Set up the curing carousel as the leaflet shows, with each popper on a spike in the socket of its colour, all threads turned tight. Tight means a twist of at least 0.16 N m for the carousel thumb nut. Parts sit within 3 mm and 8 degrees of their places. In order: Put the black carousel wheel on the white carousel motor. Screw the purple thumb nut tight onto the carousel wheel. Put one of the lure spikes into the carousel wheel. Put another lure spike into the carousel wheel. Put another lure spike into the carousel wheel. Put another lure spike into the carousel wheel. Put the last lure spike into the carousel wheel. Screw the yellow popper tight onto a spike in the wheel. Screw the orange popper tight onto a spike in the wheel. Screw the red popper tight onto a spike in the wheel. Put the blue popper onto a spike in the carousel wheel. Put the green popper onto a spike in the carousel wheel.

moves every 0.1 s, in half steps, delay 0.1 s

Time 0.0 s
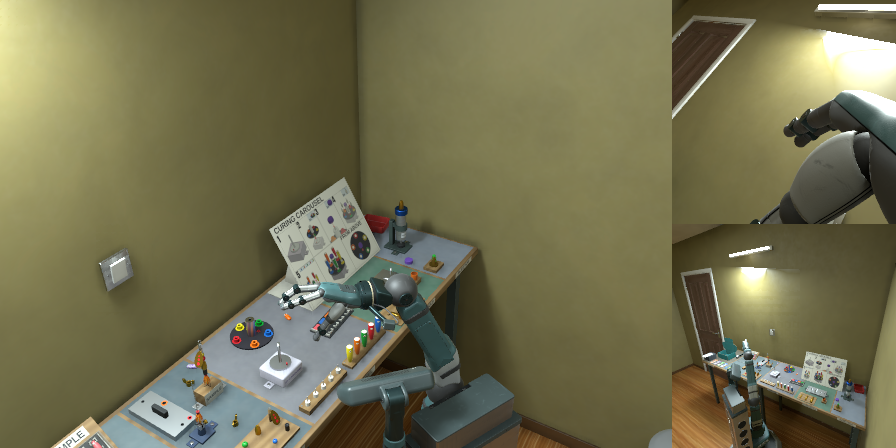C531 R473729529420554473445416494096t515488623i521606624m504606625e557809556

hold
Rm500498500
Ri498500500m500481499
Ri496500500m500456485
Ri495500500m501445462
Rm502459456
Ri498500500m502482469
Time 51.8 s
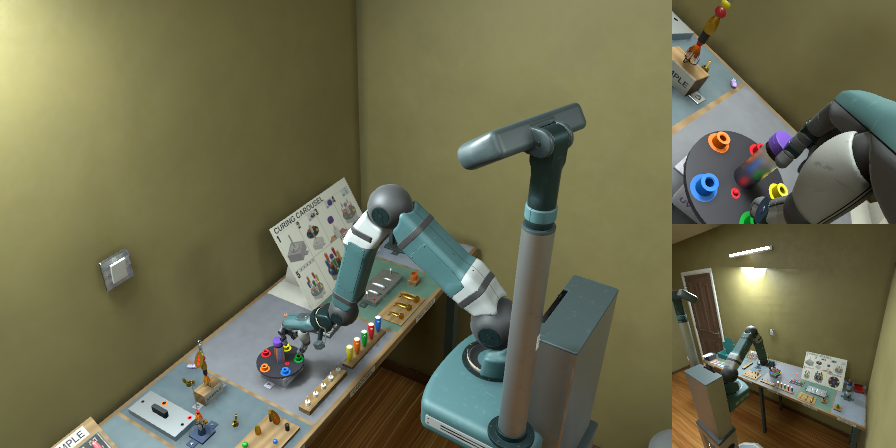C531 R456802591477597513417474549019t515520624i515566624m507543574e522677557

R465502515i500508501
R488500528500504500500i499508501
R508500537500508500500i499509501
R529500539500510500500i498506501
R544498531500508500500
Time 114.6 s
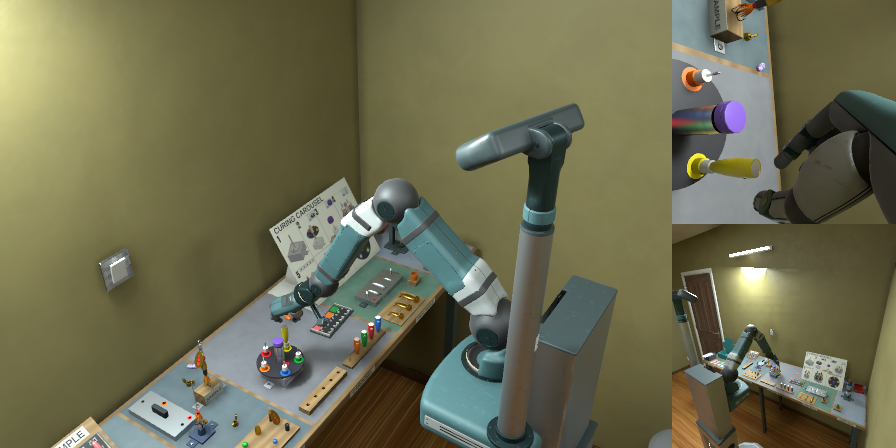C531 R454793609499587550400499500014t515526624i515567626m507543571e526674558

R581512509490518500500m500500502
R594524511490522500500m500500502
R600528510490524500500
R601528511489526502500
R600532513489528502500
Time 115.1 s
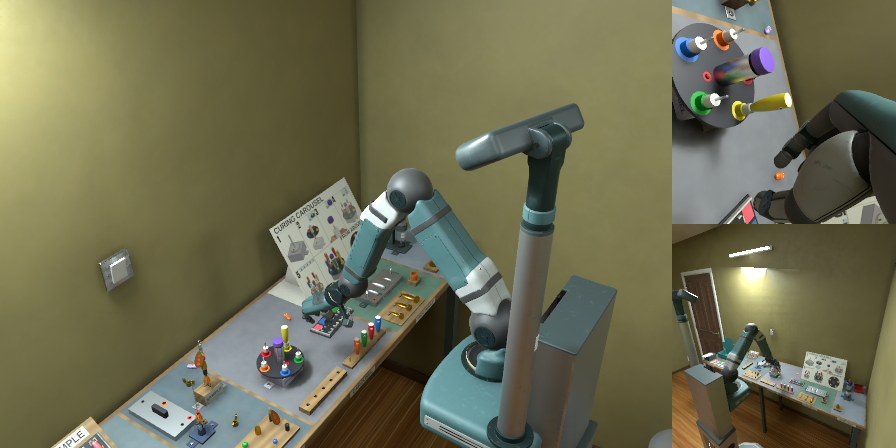C531 R479797610508591540402499520015t515526624i515568626m507543574e534669561

R597536513489528502500
R584542512492526502500
R566548509492522502500
R542552507494516501500
R520552506496508502500
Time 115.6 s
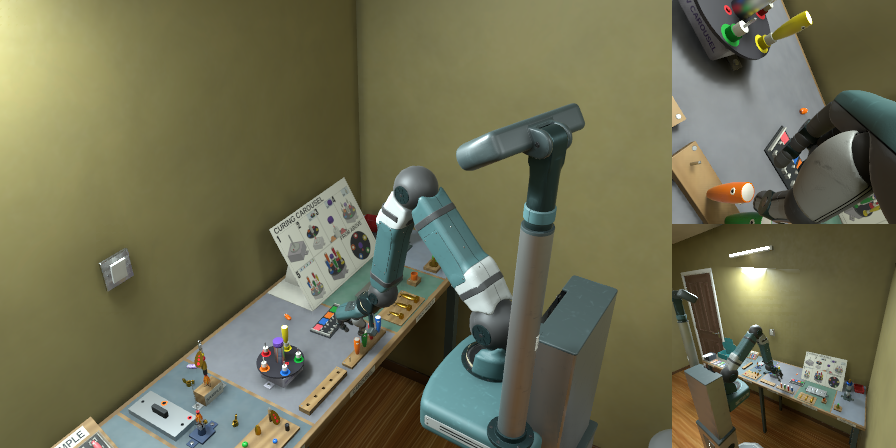C531 R501808612514595529409500542015t515526624i515568626m507543574e537672569

R507546505497504501500
R503536502
R502518501
R500506500
hold
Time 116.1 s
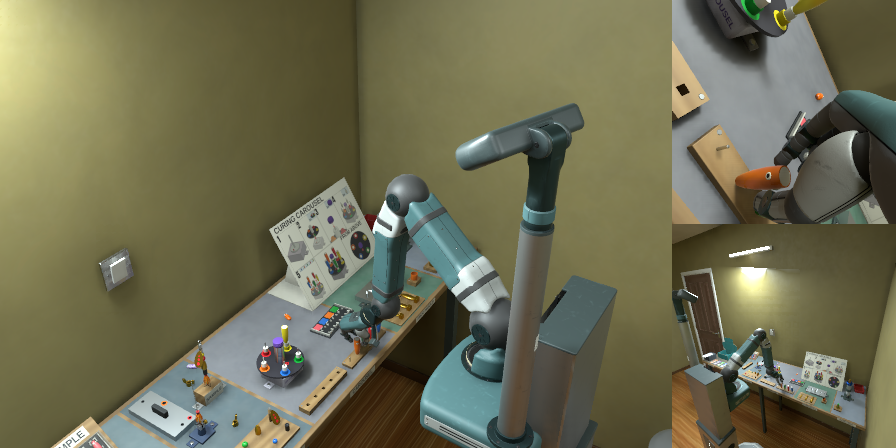C531 R502818613514595527411500545015t515526624i515568626m507543574e534680575

hold
Rt500505500i500494500
hold
Rt500505500i500494500
Rt500504500i500493500
Rt500505500i500497500
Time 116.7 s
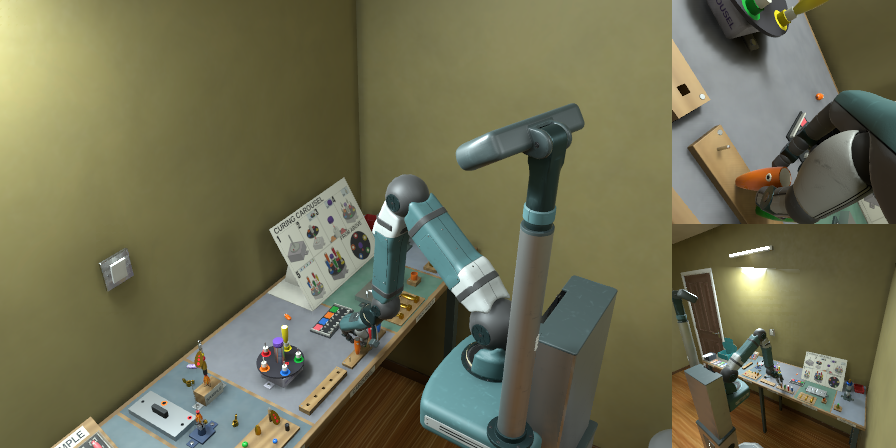C531 R502818613514595527411500545008t515530624i515563626m507543574e534680576

Rt501503499i501495498
Rt501507498i502492497m500500497
Rt501509497i502490496
R500496500m500500497
R500480500t501510497i501491497m500500497
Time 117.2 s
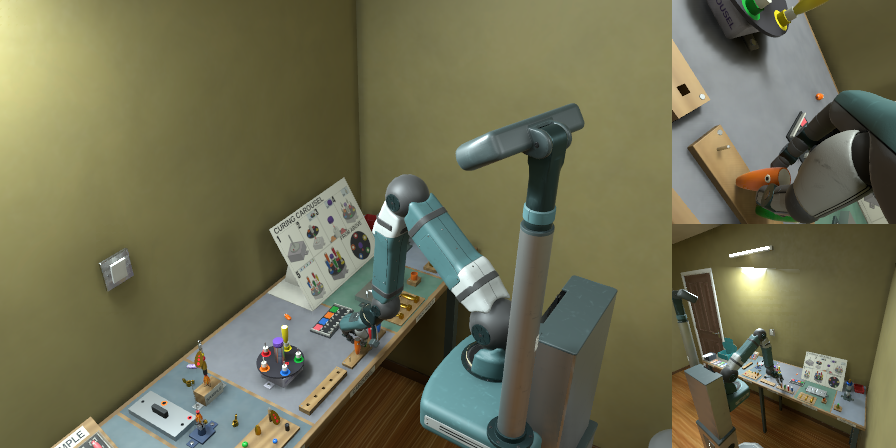C531 R502818613514595527411500545006t515531625i516560625m507543572e534680576

R500460500m500500497
R492446497500498500500m500500497
R483438493500496500500
R460436485500490500500m500500497
R437442476500484500500
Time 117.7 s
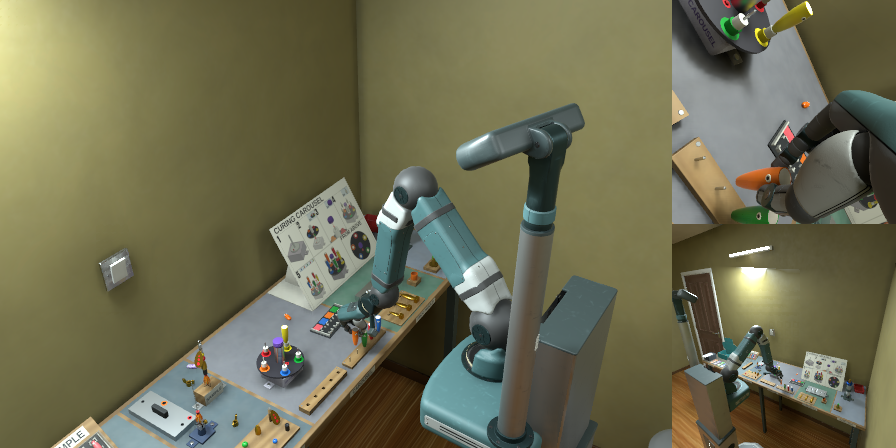C531 R500807612513595528410500544006t515532624i516560625m507544568e538671569

R418452471500482500500m500500497
R407460466500480500500
R401468461500480500500m500501498
R399470460500480500500
R399470460500480500500
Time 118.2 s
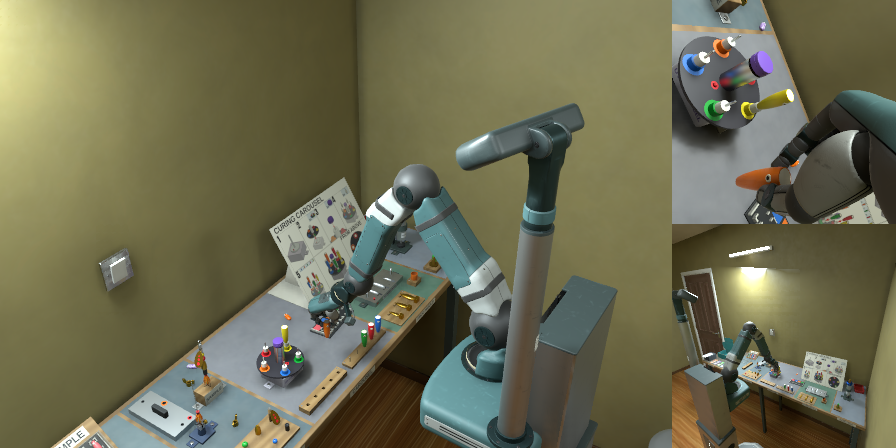C531 R479794604509595530404500527006t515532624i516560625m507544564e536666558

R399470460499482502500
R401472461499484502500
R401474461500484500500
R409486462500484500500
R422502466501488503500
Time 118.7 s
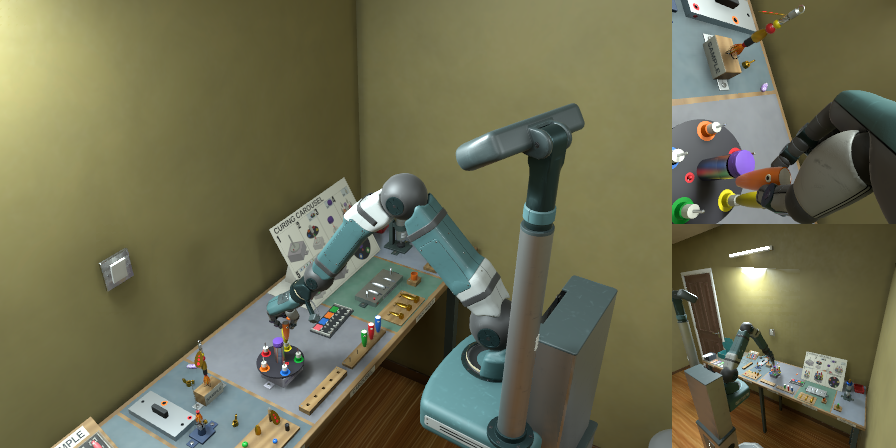C531 R454787595504595530401501512006t515532624i516560625m507545564e529668552

R444522476501492503500
R464538485
R481542492500498500500
R493536495
R499520497
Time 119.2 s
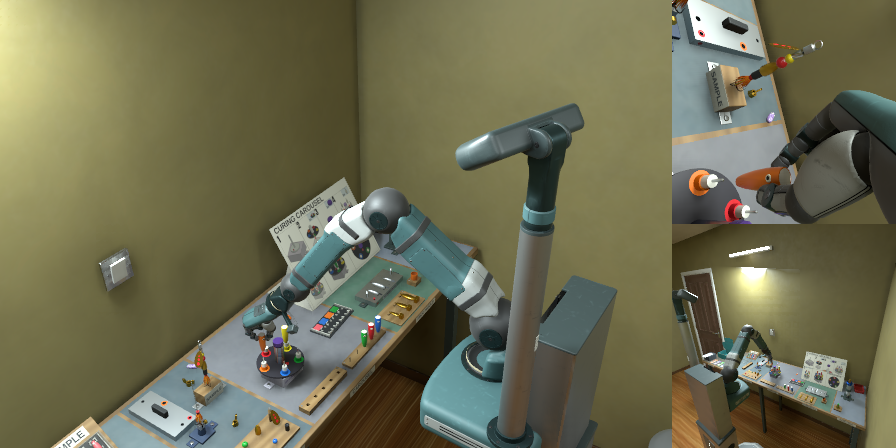C531 R438792589502595531400501504006t515532624i516560625m507545564e520676551

R501508498
hold
hold
R498510499502498501500
R498518499t501507498i501493498
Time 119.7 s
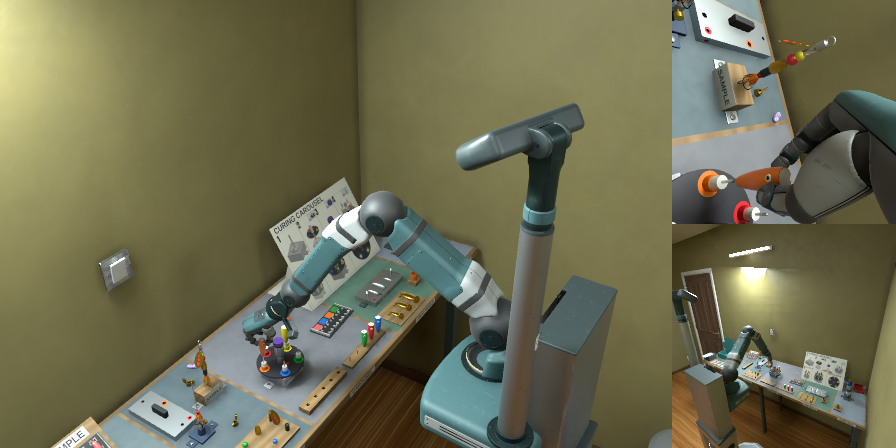C531 R438795589501595531400500504006t515532624i516560625m507545564e518678552

R499522502496506499500i501494499
R501520503490512500500t501506499m500500501
R501516503483520503500t501505499i501494499m500500502
R499512504479528503500
R499506504478530504500i500495499m500500502
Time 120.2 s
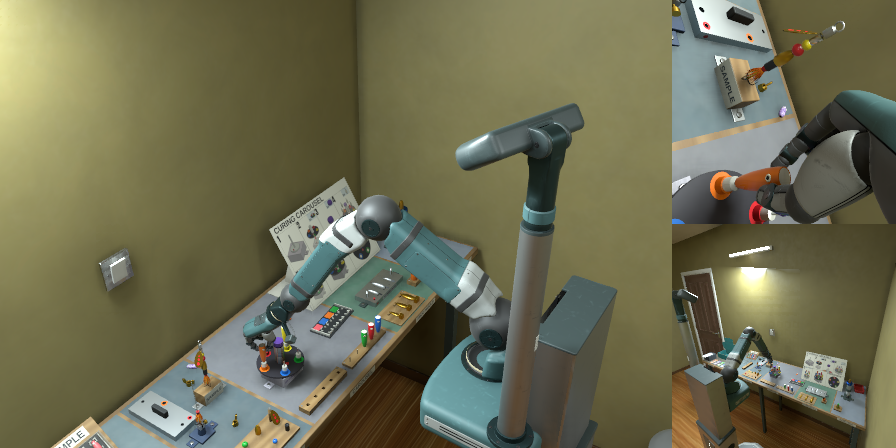C531 R437800589503597524401500512007t515531624i516561626m507545564e516681553

R501502506479530505500
R502500504479530505500m499499502
R502500504480530508500t501505499
R502500504482530509500
R504500505482530509500m500500501
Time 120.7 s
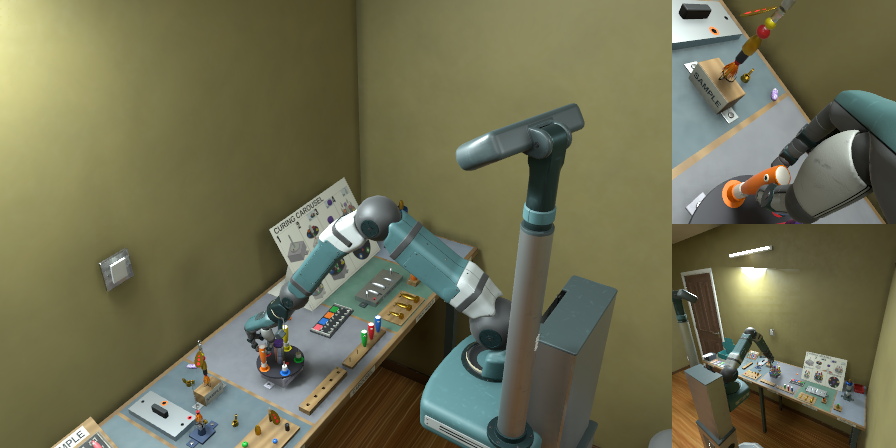C531 R437801589502600505407500537006t515531624i515561626m506544567e516682555

R504502505480530511500
R503502502482530512500
R503502502484530513500
R503500502483528515500
R505502503483528515500
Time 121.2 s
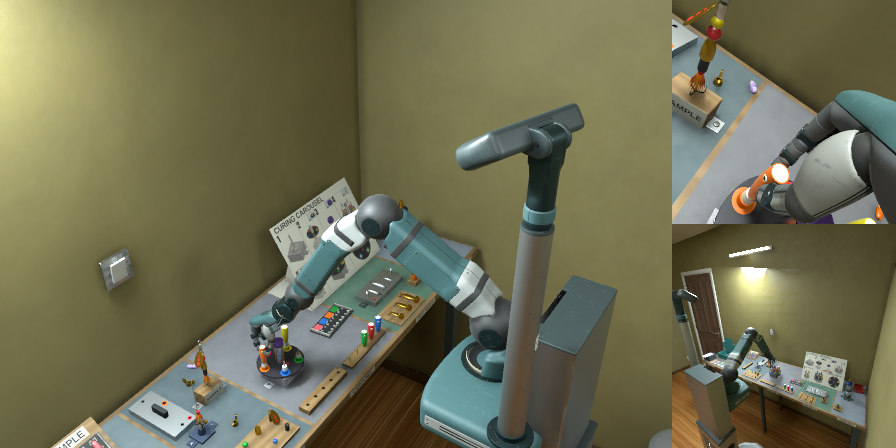C531 R438802590489599487423500564006t516531624i515561626m506544568e517682556

R505502503484528516500
R506502502485528519500t500504499
R506502502485528521500
R504502501485526521500
R504502501486522520500
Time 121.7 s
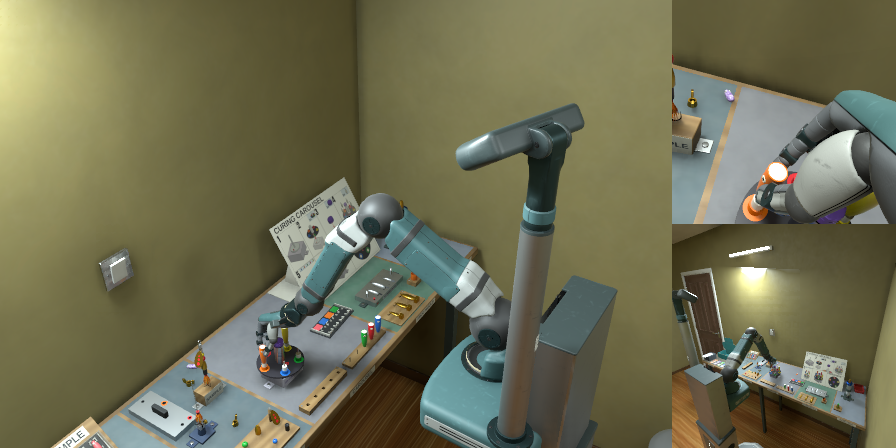C531 R438802590468592478443500582006t516531624i515561626m506544568e517682557

R504502501493514514500
hold
hold
hold
hold
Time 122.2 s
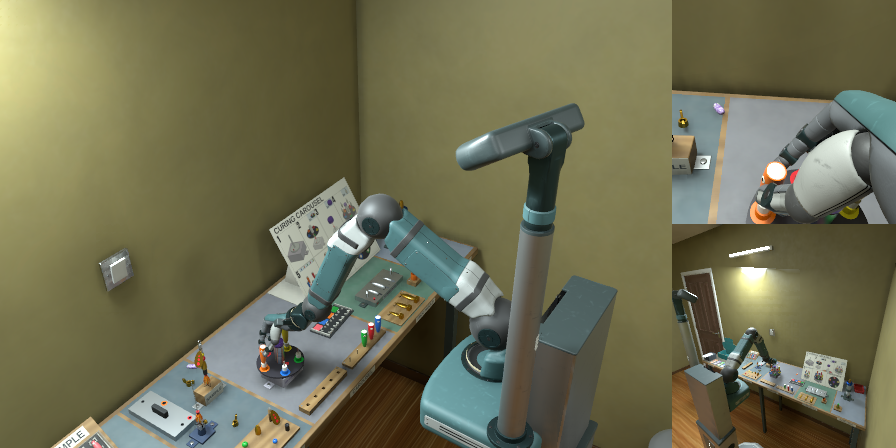C531 R438802590456587477452500588006t516531624i515561626m506544568e517682557

Rt499503499i500496499
R500498500t500501500i500499500
Rt500499500i500501500
R498498499499498497500t501497500i500503500
R496498499507486486500t500495500i499505500
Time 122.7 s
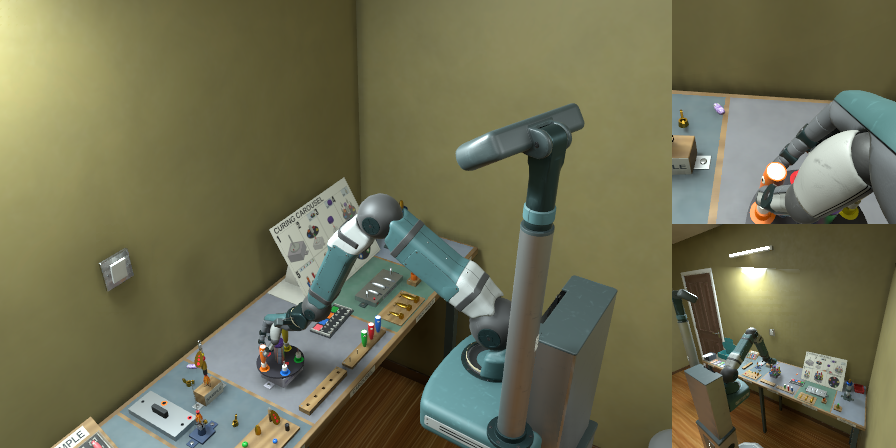C531 R438802590456587477452500588008t515530625i515562626m506544568e517682557

R494496498517472475500t500493500i499508499m500500502
R494496498522464471500t500497500i500505499
R494498498524460473500t500499500m500501503
R494498498524460475500m500500502
R495498497522460479500m500500502
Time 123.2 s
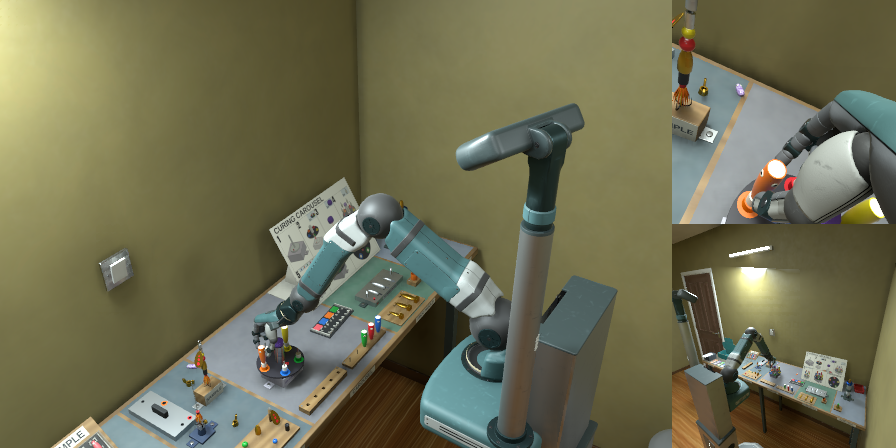C531 R438802590483597484428499570017t515525625i515569625m506544571e517681556

R496498495524460483500m500500502
R496500495526458484500i500499500m500500502
R496500495527456485500m500500502
R497500493528458488500
R497500493528458490500m500500501
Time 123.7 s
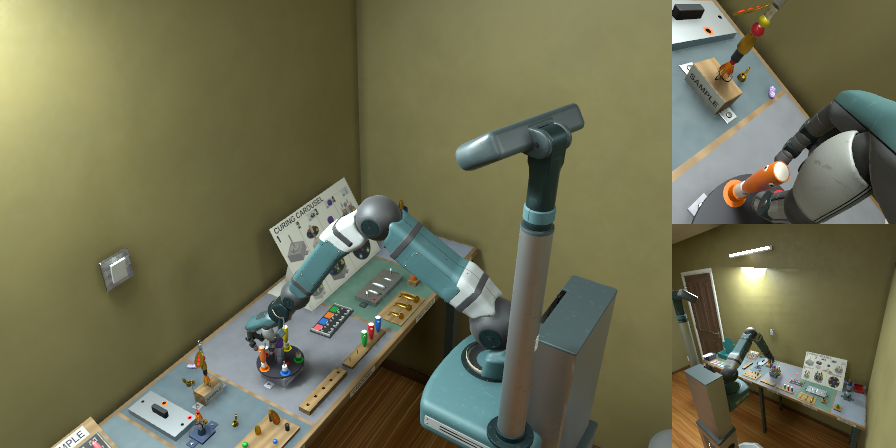C531 R438802589502600506407500536016t515525625i515568625m506544573e516682555

R500500493529458493500
R502502494531460494500
R502502494533460498500
R502500494535462502500
R503502492533466501500
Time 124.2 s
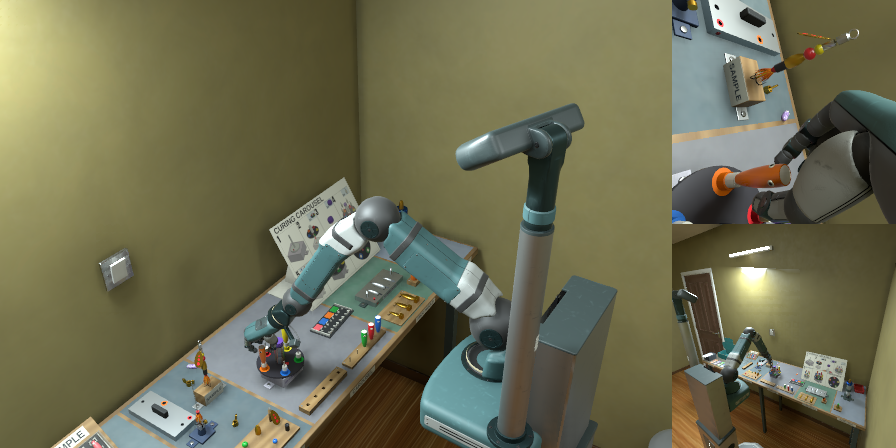C531 R438802589500595532400500502016t515525625i515568625m506544574e516681553

R502502497522478500500
hold
hold
hold
R499500497t500506500i500495500
hold
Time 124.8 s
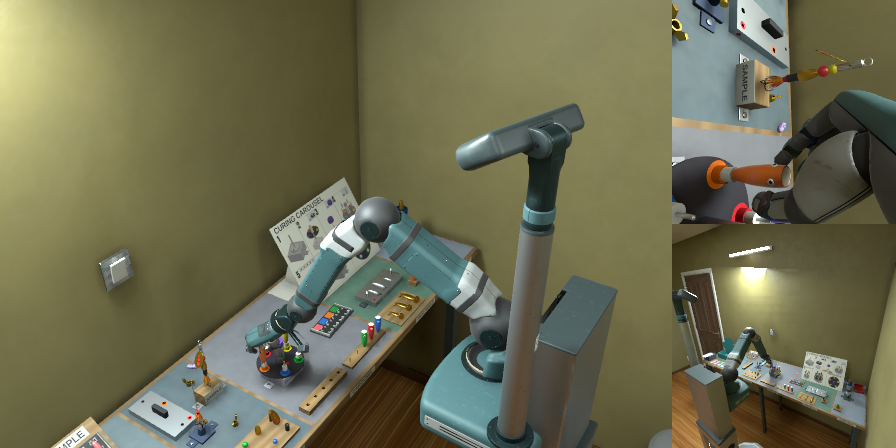C531 R438802589493588547401500485016t515525625i515568625m506544574e515681552

Rt500506500i500495500
R500500500497502501500t500505500i500495500
R499498502488512499500t499505500i500495500
R499498504479520498500t500501499i500498499
R498498506475526497500t501504498i501496498m500500499
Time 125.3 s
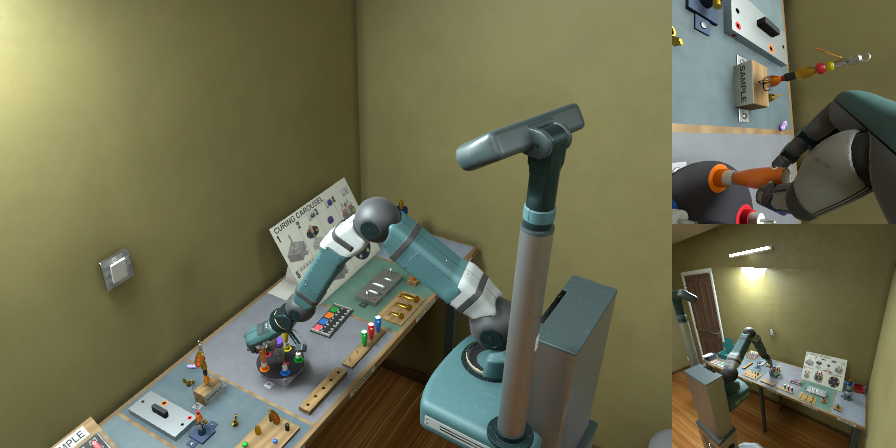C531 R438802588495590543401500488006t515532625i515562626m506544574e515681552

R499498504474528499500m500500497
R499498504474528502500t501506499i501495499
R499498504476528503500t500505499m500500497
R499498504478530504500
R499500504479530505500
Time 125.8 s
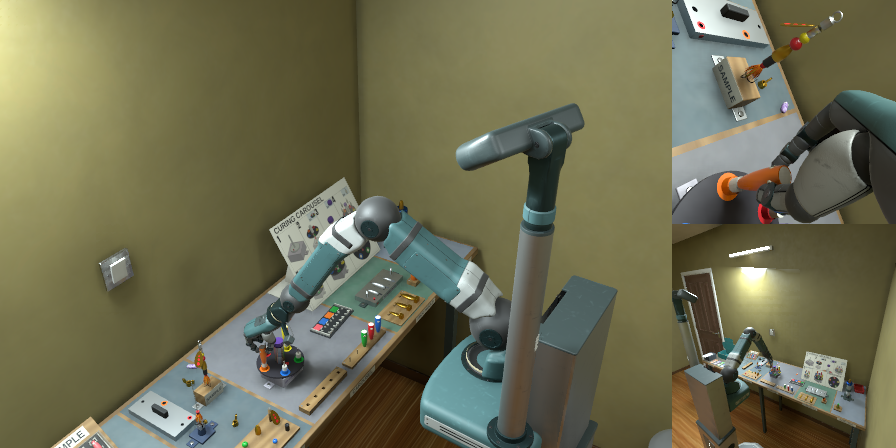C531 R438801589503598520402500518006t515532624i516562625m507544571e516681553

R499500504479530505500
R502500504479530505500m500500498
R502500504480530508500
R502500504482530509500
R502500504482530512500
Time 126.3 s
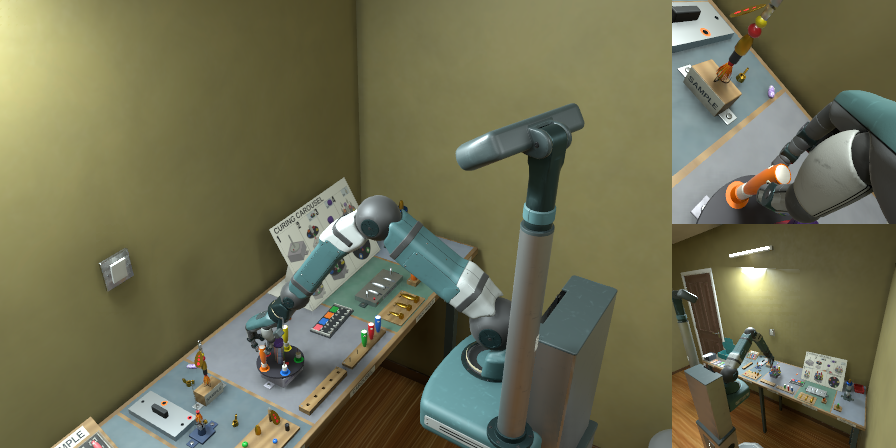C531 R438802589501600501409500542006t515532624i516562625m507544569e516682555

R502500504482530512500
R503500502482530512500
R503500502483530515500
R505500503483528515500
R505502503484528516500
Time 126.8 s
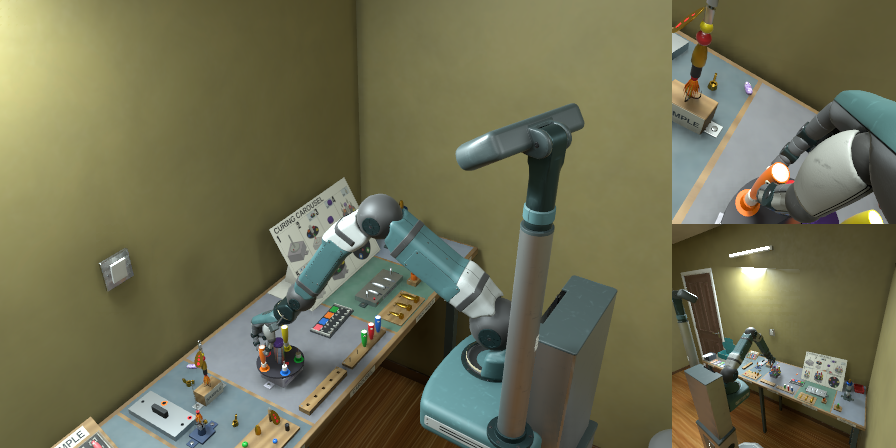C531 R438802589485598484427500568006t515532624i516562625m507544568e517681556

R505502503485528519500
R506502502484528520500
R504502501485526521500
R504502501485524521500
R506502499486524524500
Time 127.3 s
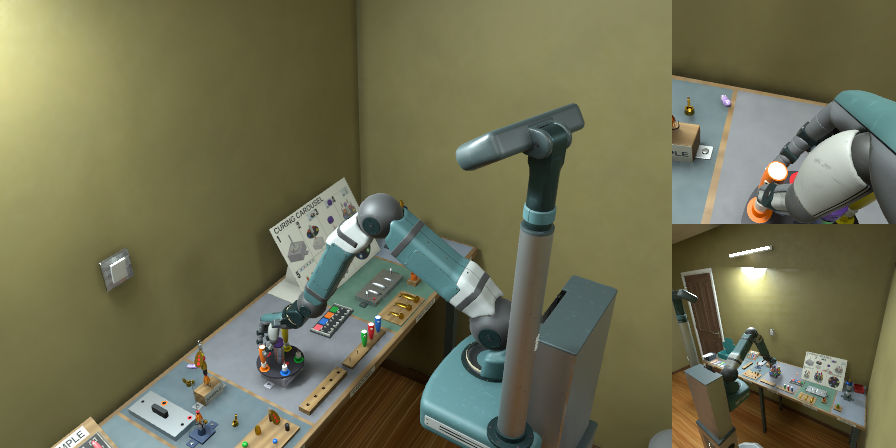C531 R438802589465591477445500584006t515532624i516562625m507544568e517682557

R507504500486524527500
R507504500486522527500
R504504501489518526500
R503502499493510517500
Rt502505499i500495499
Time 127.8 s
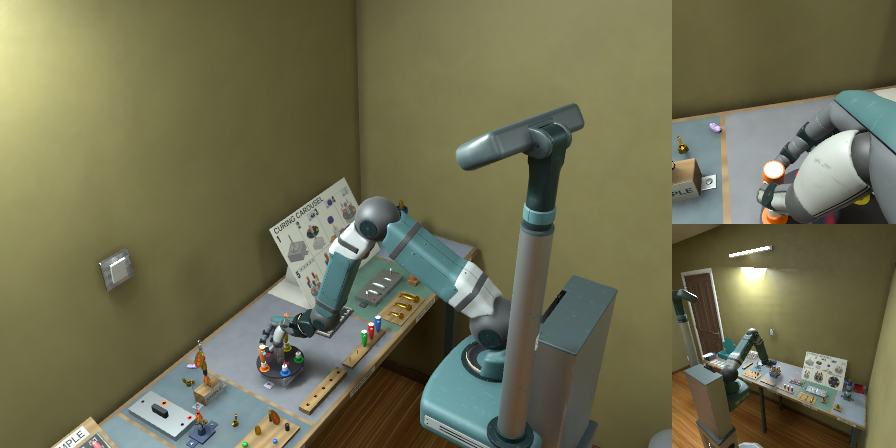C531 R439802589439576477464500593006t515532624i516562625m507544568e516684558

hold
R500500500500500500500
hold
Rt500502500i500498500
R500498500t500499500i500501500
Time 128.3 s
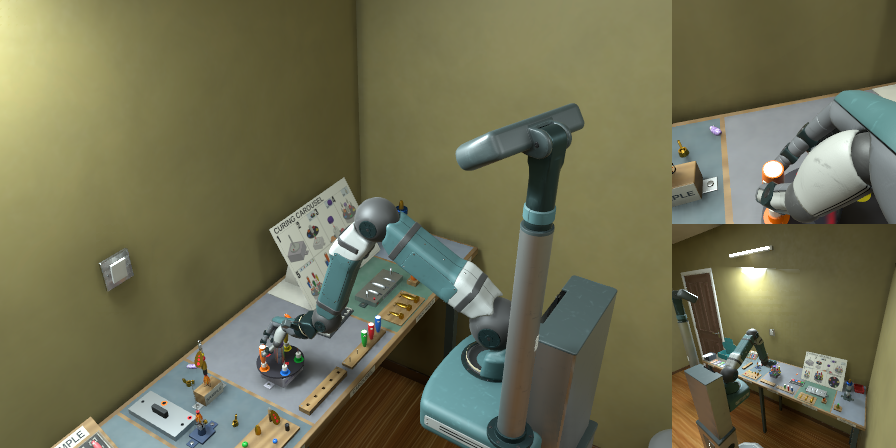C531 R439802589437574477466500594006t516532624i515562626m507544568e516685558

Rt500498500i500502500
Rt500496500i500504500
R500486500t500494500i500506500m500500502
R500466500t500496500i500504500
R505450503502498494500m500500502
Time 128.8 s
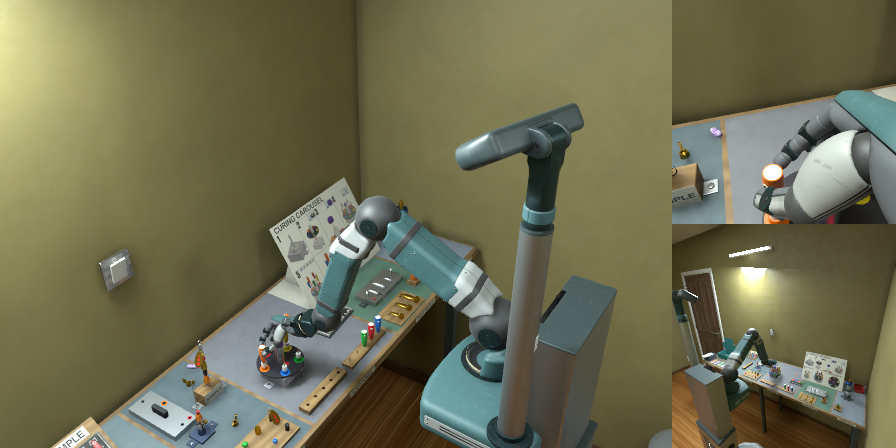C531 R439801589437574477466500594012t516528625i515566626m507544569e516684558

R513444506503494488500m500500502
R529452515507494483500m500500502
R547462527508496481500m500500502
R566478538509494477500m500500502
R579496544512492472500
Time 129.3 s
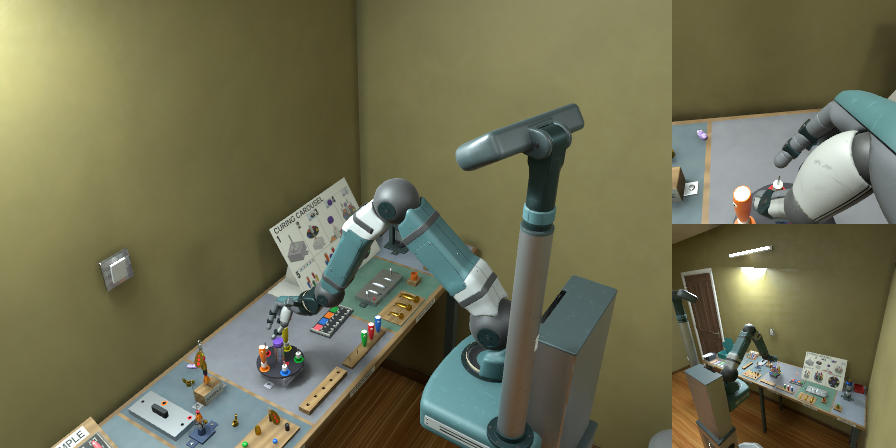C531 R447788594449583479462500592015t516526625i515568626m507544572e526672555

R585508546513490470500m499500502
R582512547513486470500
R579514544515484471500m500500501
R575514542515482474500
R572514540515480474500
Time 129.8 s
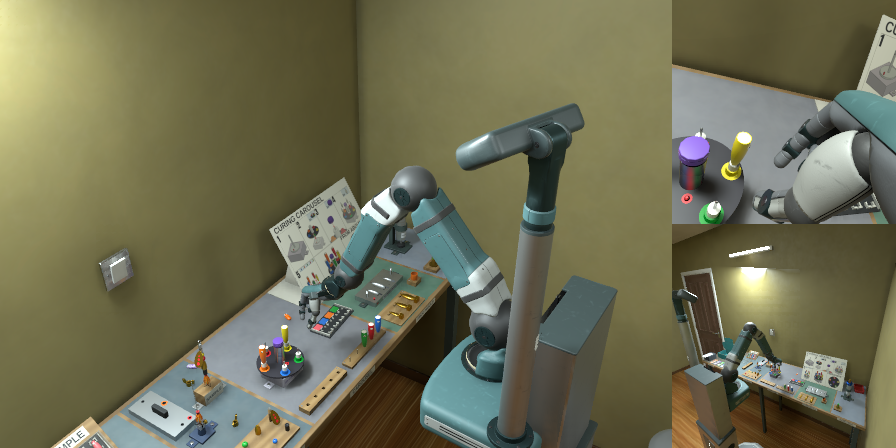C531 R468790605472595485452500588015t516526625i515568626m506543574e535667559

R571514539515480474500
R568514539516480477500
R569514537517478478500
R570514536517478478500
R572516537519478479500
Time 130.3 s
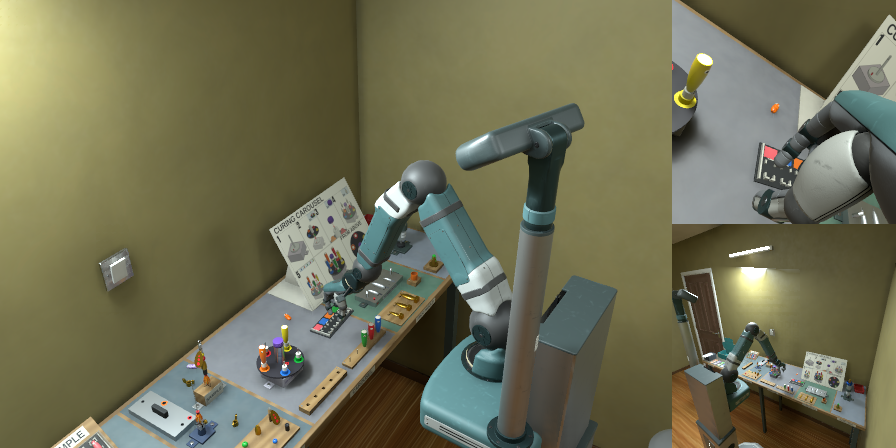C531 R490795616499600499434500575015t516526625i515568626m507543574e541666564

R575522539521478480500
R578530539521480480500
R570542536521482480500
R557554530519482484500
R541562518516484487500
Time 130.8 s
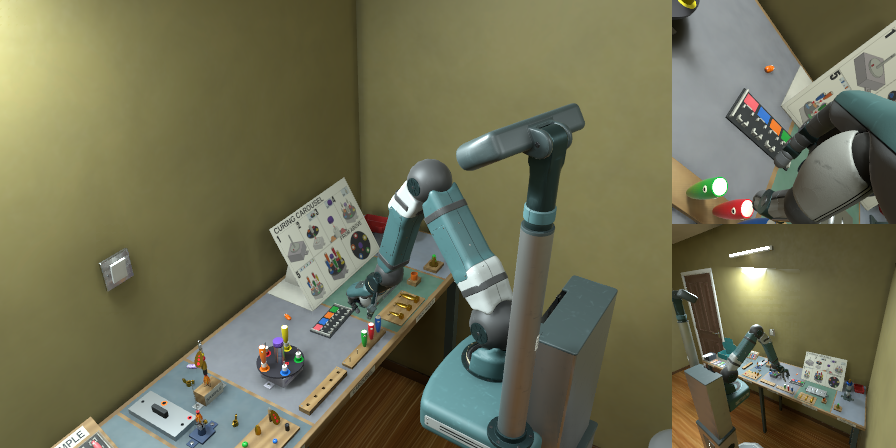C531 R509803626515597519421500561015t516526625i515568626m507543574e545669572

R523560509513488492500
R509550504508492496500
R502540501504496498500
R500526500
R500510500
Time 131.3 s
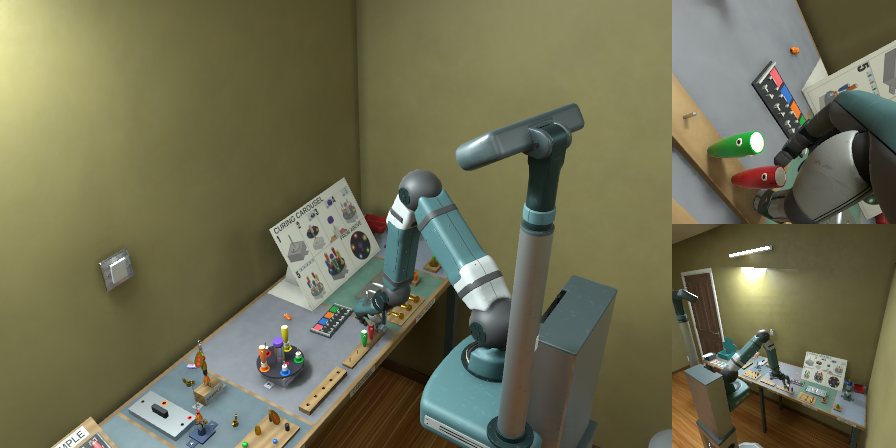C531 R513816628519594529416500555015t516526625i515568626m507543574e542680582

R500502500
hold
Rt500502500i500497500
Rt500506500i500493500
hold
Rt499505500i500493500
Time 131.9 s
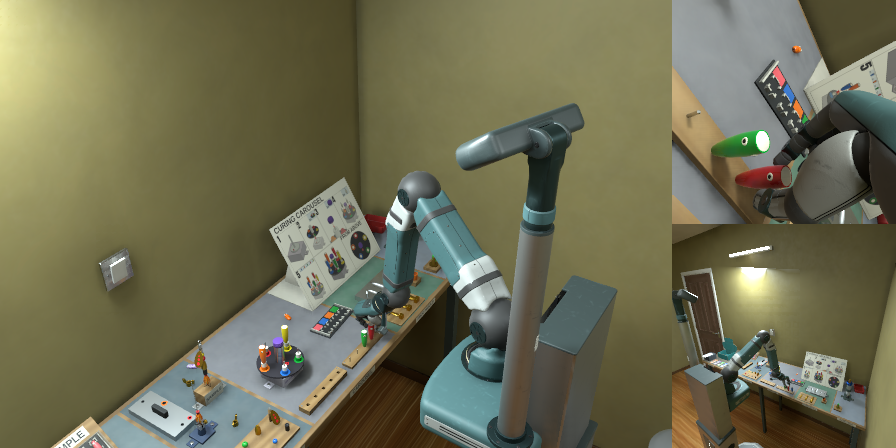C531 R513818629519594529416500555013t516527625i515567626m507543574e541682583

Rt500505500i501493500
Rt500503499i501495498
Rt500507498i501492497m500500498
Rt501510497i502490496m500500497
Rt501510497i501491497m500500497
